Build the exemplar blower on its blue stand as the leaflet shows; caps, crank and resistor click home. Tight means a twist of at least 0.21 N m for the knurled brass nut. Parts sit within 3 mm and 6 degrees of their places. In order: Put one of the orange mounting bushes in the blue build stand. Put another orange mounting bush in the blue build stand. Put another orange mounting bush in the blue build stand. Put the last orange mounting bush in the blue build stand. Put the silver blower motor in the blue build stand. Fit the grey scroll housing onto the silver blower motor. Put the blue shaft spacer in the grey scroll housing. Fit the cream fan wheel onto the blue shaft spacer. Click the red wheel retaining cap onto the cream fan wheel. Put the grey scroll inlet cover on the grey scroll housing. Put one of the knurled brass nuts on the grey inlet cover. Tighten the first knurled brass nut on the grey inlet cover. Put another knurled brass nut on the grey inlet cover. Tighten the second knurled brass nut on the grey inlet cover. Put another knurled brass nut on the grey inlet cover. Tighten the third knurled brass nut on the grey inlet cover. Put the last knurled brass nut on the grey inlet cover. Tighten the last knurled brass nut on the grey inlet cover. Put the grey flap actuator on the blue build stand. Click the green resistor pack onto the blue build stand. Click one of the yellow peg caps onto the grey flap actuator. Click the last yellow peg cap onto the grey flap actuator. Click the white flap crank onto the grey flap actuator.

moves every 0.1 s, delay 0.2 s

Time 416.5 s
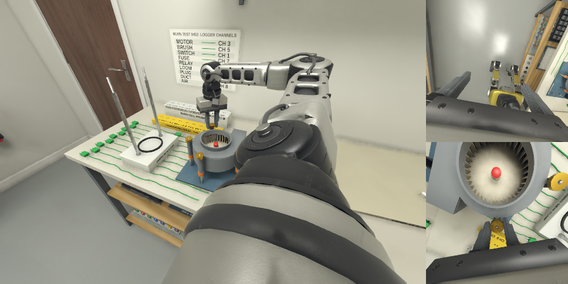C538 R499586389500600500404500472026e557525346 L425514217500600500540500592110e434479148 E434538

R501500500500557500500
R501500500500557500500
R501500500500558499500
R501500500500558499500
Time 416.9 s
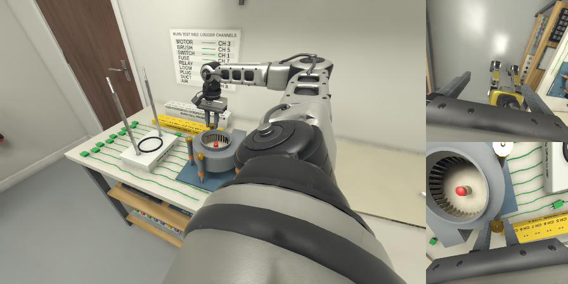C538 R499586388500600500415500552026e557525345 L425514217500600500540500592110e434479148 E434538

R501500500500557500500
R501500500500557500500
R501499499500558499500e501504500
R501499499500558499500
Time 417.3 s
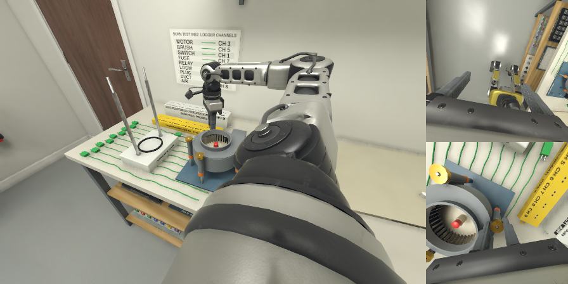C538 R499586389500600500471500596026e557524345 L425514217500600500540500592110e434479148 E434538

R501499499500557500500
R501499499500557500500
R501499499499558500500
R501499499499558500500
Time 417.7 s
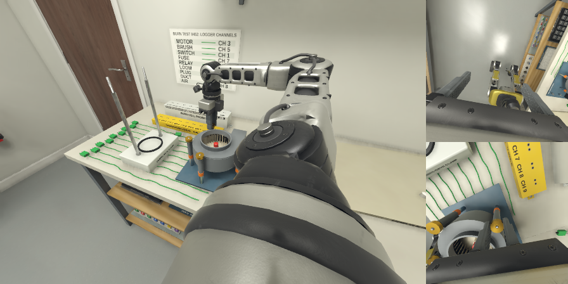C538 R499586389500600500561500580026e557525345 L425514217500600500540500592110e434479148 E434538

R501499499499558500500
R501499499500557500500
R500499499500557500500
R500499499500558500500
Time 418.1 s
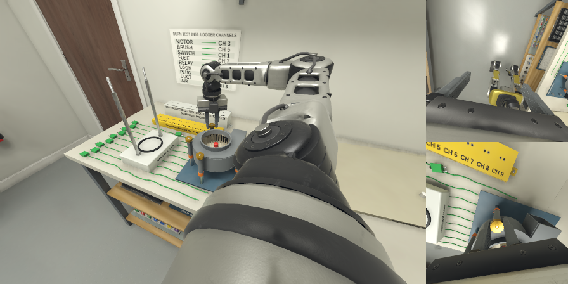C538 R499586389500600500600500508026e557524345 L425514217500600500540500592110e434479148 E434538

R500499499499558500500
R500499499499557500500e501504500
R500499499500557500500
R500499499500557500500
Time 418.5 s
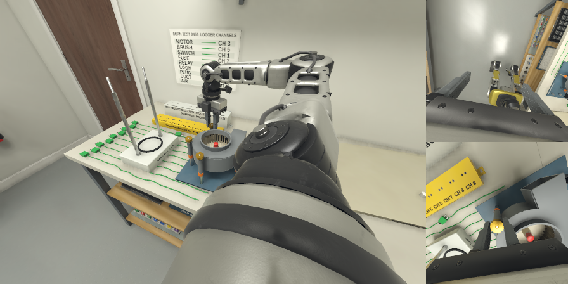C538 R499586389500600500579500439026e556524345 L425514217500600500540500592110e434479148 E434538

R500499499500558500500
R500499499500554500500
R500499499500534500500
R500499499500513500500
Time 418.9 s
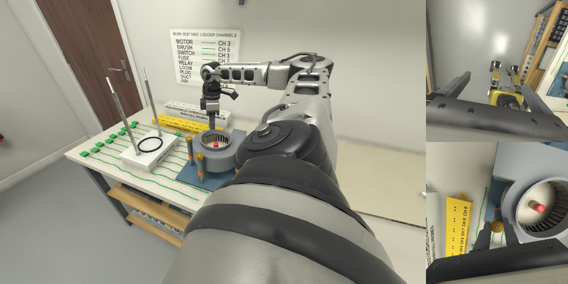C538 R499586388500600500498500400026e557524345 L425514217500600500540500592110e434479148 E434538

hold
hold
R500499500500481500510
R500499500500461500509
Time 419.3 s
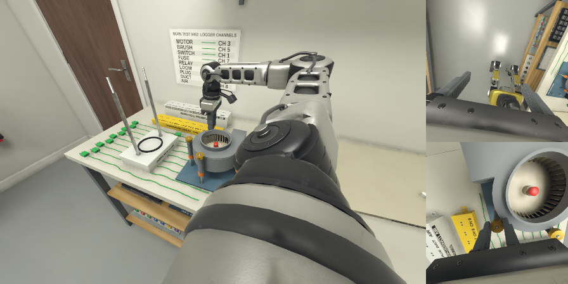C538 R499586388500600500467500405026e557524345 L425514217500600500540500592110e434479148 E434538

R500499499500449500500
R500499499500445500500
R500499499500443500500
R500499500500443500500
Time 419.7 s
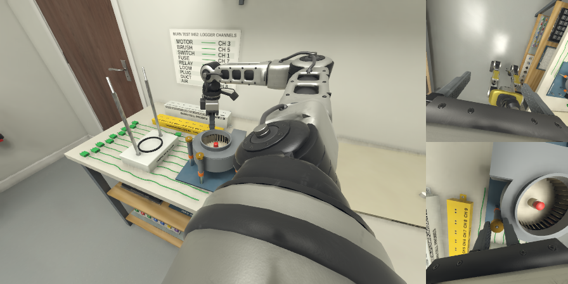C538 R499586389500600500513500401026e557524345 L425514217500600500540500592110e434479148 E434538

R500500500500443500500e501504500
R500501500500443500500
R500500500500442500500
R500500500500442500500
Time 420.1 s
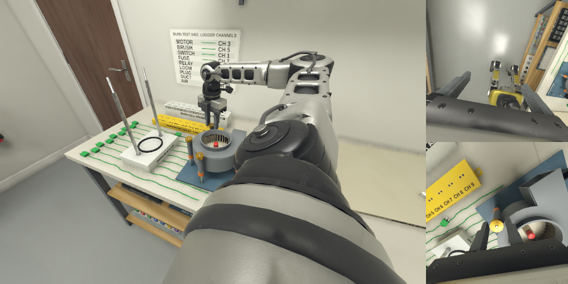C538 R499586389500600500575500434035e557524346 L425514217500600500540500592110e433479148 E434538

R500500500500443500500
R500500500500443500500
R500500500500443500500
R500500500500443500500
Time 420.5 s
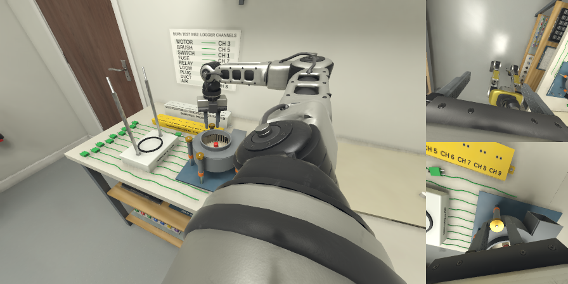C538 R499586388500600500597500522035e557524345 L425514217500600500540500592110e434479148 E434538

R500500500500442500500
R500500500500442500500
R500500500500443500500e501503500
R500500500500443500500
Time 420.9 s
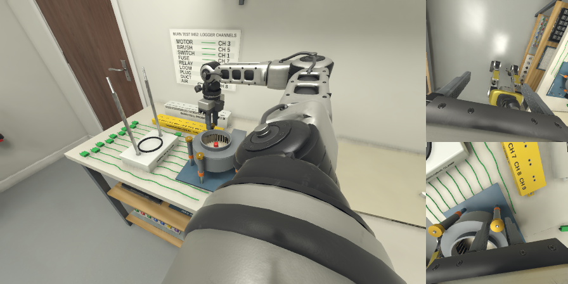C538 R499586388500600500549500587035e557524345 L425514217500600500540500592110e434479148 E434538

R500500500500442500500
R500500500500442500500
R500500500499443500500
R500500500499443500500
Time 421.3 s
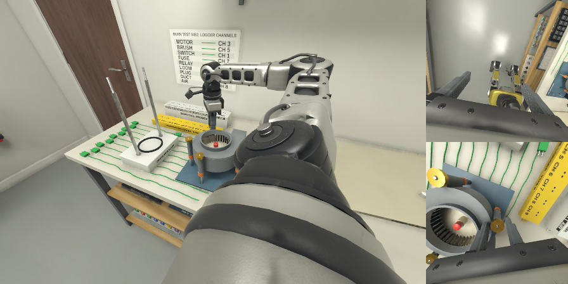C538 R499586388500600500467500595035e557525345 L425515217500600500540500592110e433479148 E434538

R500500500500443500500
R500500500500443500500
R500500500500443500500e501504500
R500500500500442500500
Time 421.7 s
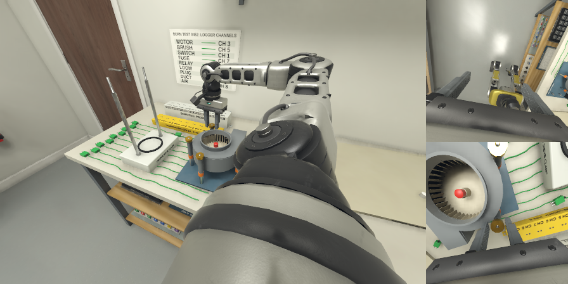C538 R499586388500600500408500539035e557525345 L425515217500600500540500592110e433479148 E434538

R500500500500442500500
R500500500500446500500
R500500500500466500500
R500500500500487500500
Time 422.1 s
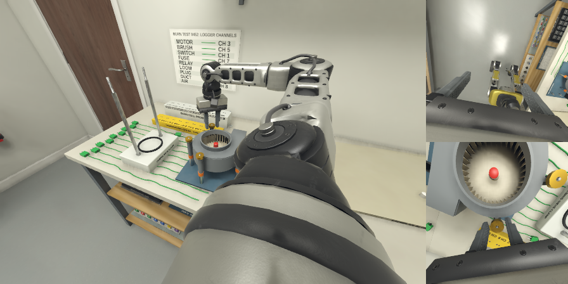C538 R499586388500600500409500458035e557525346 L425515217500600500540500592110e433479148 E434538

hold
hold
R500500500500519500465
R500500500500539500500
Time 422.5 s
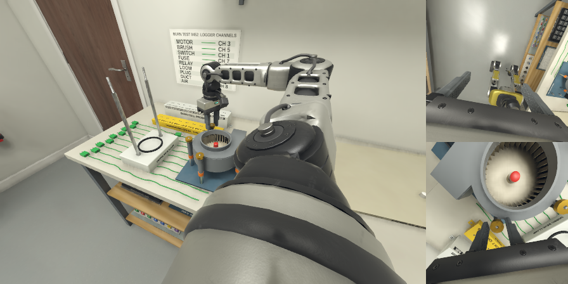C538 R499586388500600500426500432035e557525345 L425515217500600500540500592110e433479148 E434538

R500500500500551500500
R500500500500555500500
R500500501500557500500
R500500501500557500500
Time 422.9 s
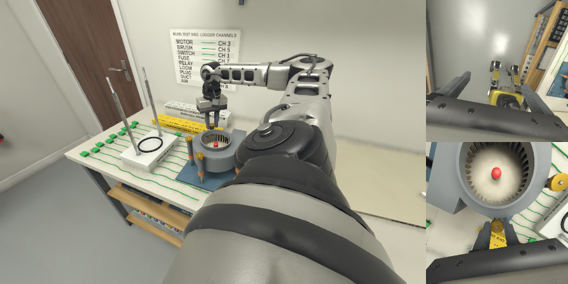C538 R499586388500600500404500472027e557525346 L425515217500600500540500592110e433479148 E434538

R501500501500557500500
R501499500500558500500e501503500
R501499500500558500500
R501499500500558500500
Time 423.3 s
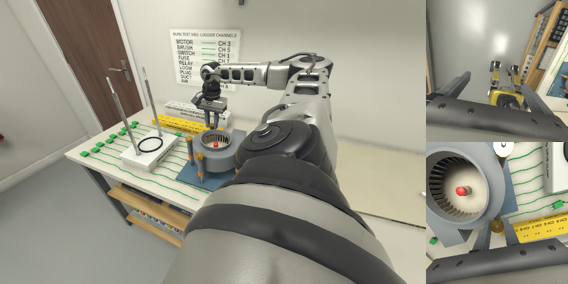C538 R499586388500600500410500543027e556525346 L425515217500600500540500592110e434479148 E434538

R501499500500557500500
R501499500500557500500
R502499500500558500500
R502499499500558500500
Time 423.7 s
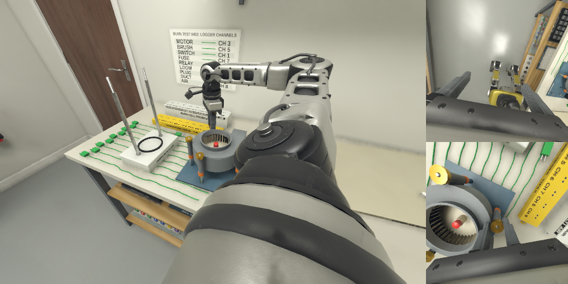C538 R499586388500600500482500598027e557525346 L425514217500600500540500592110e434479148 E434538

R502499499500558499500
R501499499500557499500
R501499499500557500500
R501499499500557500500e501502500
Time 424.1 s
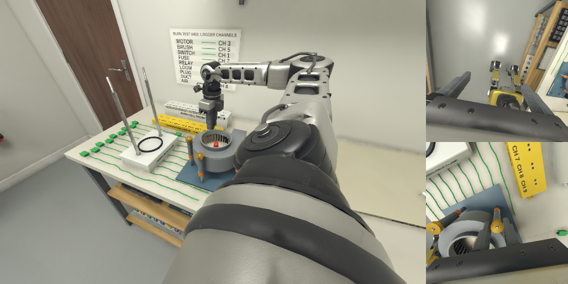C538 R499586389500600500552500585027e557524345 L425514217500600500540500592110e434479148 E434538

R501499498499558500500
R501499498499558500500
R501499498499557500500
R500499498499557500500
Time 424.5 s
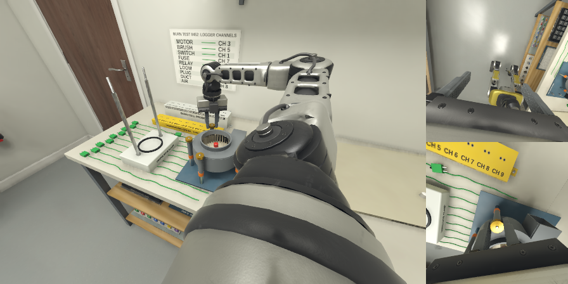C538 R499587389500600500598500518027e557525345 L425515217500600500540500592110e434479148 E434538

R500499498499557500500
R500499498499558500500
R500499499500558500500
R500499499500557500500e501504500
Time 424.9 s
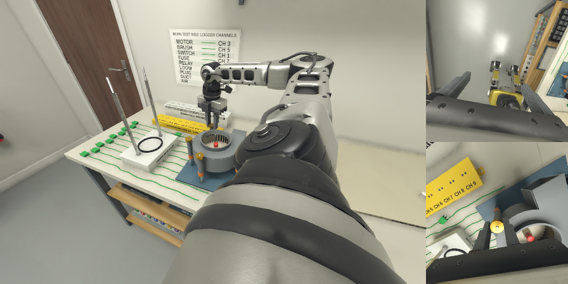C538 R499587389500600500573500431027e557524345 L425515217500600500540500592110e433479148 E434538

R499499499500557500500
R499499499500554500500
R499499499500534500500
R499499500500513500500
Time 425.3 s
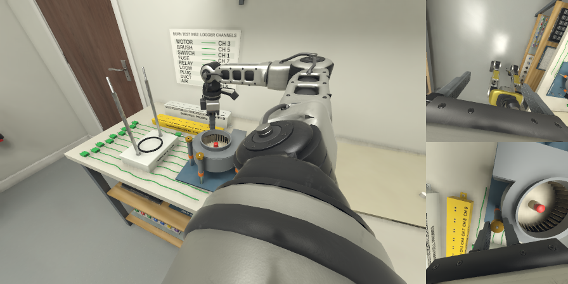C538 R499587389500600500508500400027e557525345 L425515217500600500540500592110e433479148 E434538

hold
hold
R499499500500480500510
R499499500500461500508
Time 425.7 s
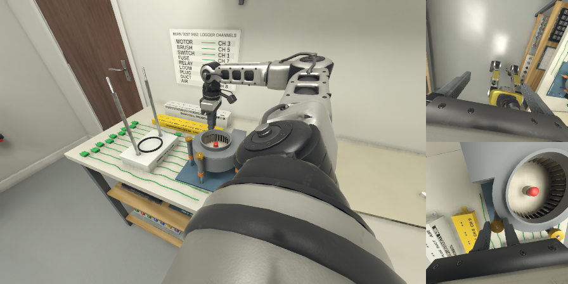C538 R499587388500600500467500406027e557525345 L425514217500600500540500592110e433479148 E434538

R500499500500449500500
R501500500500445500500
R501500500500443500500
R500500500500442500500
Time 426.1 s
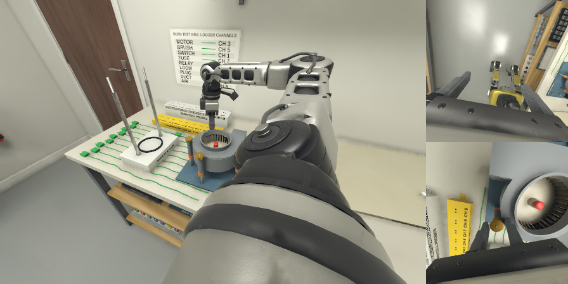C538 R499586389500600500503500400035e557524346 L425515217500600500540500592110e434479148 E434538

R500500500500442500500
R500500500500443500500
R500500500500443500500
R500500500500443500500e501504500
